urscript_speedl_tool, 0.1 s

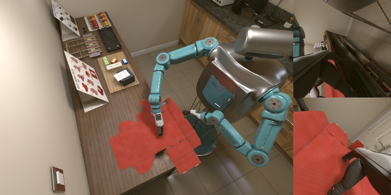R 80 1000 430, 0 100 -1, 18 -1 -98, 96, tips 13 -13 122, 21 106 124, 3 106 125. L 279 978 460, -45 87 -20, 41 0 -91, 96, tips 15 12 123, 21 -106 124, 8 -107 125. Base. Camera 1897, -1 83 56, 100 1 0

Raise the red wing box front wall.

speedl(in_tool([0.000, 0.000, 0.000, 0.00, 0.00, 0.00]), a=5) # right
rq_move(0) # right
set_thumb([0.009, 0.002, -0.004]) # right
set_index([0.000, 0.000, 0.000]) # right
set_middle([0.000, 0.000, 0.000]) # right
speedl(in_tool([-0.132, 0.006, -0.005, 0.04, 0.23, 0.00]), a=5) # left
rq_move(1) # left
set_thumb([0.000, 0.000, 0.000]) # left
set_index([0.000, 0.000, 0.000]) # left
set_middle([0.000, 0.000, 0.000]) # left
set_base([0.000, 0.000, 0.00])
